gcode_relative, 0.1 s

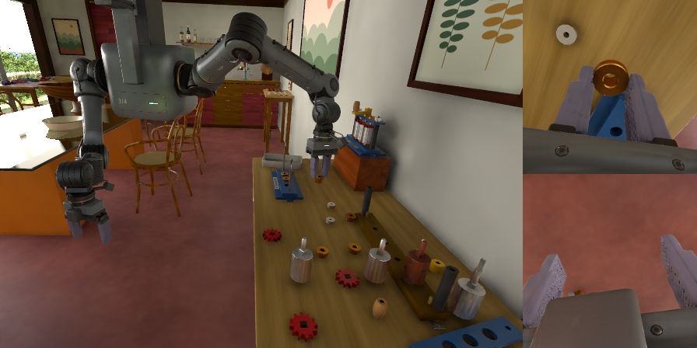R 461 42 783, 0 0 -100, 0 -100 0, 94. L 135 702 943, 2 1 -100, 50 -86 0, 32. Base. Camera 1012 680 1303, -90 -19 -40, -22 98 4

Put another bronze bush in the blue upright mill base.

T2 G91 G1 X-14.4 Y-13.9 Z11.5 A0.0 B0.0 C0.0 S20.2
